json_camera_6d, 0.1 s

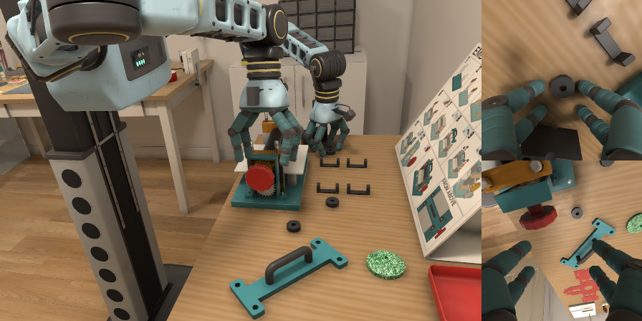R 45 -11 658, 3 98 21, 87 7 -48, 72, tips 18 -44 131, 19 44 131, -19 44 131, -19 -44 131. L 232 -37 979, 10 88 47, -86 31 -41, 38, tips 18 27 131, 19 -27 131, -19 -28 131, -19 28 131. Base. Camera 1257, -10 -88 -46
{"right": {"position": [0.045, -0.011, 0.658], "rotation": [0.489, -0.201, 0.849, 0.871, 0.074, -0.485], "gripper": 0.072, "thumb": [0.018, -0.044, 0.131], "index": [0.019, 0.044, 0.131], "middle": [-0.019, 0.044, 0.131], "ring": [-0.019, -0.044, 0.131]}, "left": {"position": [0.232, -0.037, 0.979], "rotation": [0.507, 0.358, -0.784, -0.856, 0.312, -0.411], "gripper": 0.038, "thumb": [0.018, 0.027, 0.131], "index": [0.019, -0.027, 0.131], "middle": [-0.019, -0.028, 0.131], "ring": [-0.019, 0.028, 0.131]}, "base": [0.000, 0.000, 0.000]}

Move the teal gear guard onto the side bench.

{"right": {"position": [0.038, -0.039, 0.696], "rotation": [0.322, -0.131, 0.938, 0.947, 0.037, -0.320], "gripper": 0.072, "thumb": [0.018, -0.044, 0.131], "index": [0.019, 0.044, 0.131], "middle": [-0.019, 0.045, 0.131], "ring": [-0.019, -0.044, 0.131]}, "left": {"position": [0.232, -0.036, 0.980], "rotation": [0.508, 0.357, -0.784, -0.856, 0.308, -0.415], "gripper": 0.039, "thumb": [0.018, 0.027, 0.131], "index": [0.019, -0.028, 0.132], "middle": [-0.019, -0.027, 0.131], "ring": [-0.019, 0.027, 0.131]}, "base": [0.000, 0.000, 0.000]}
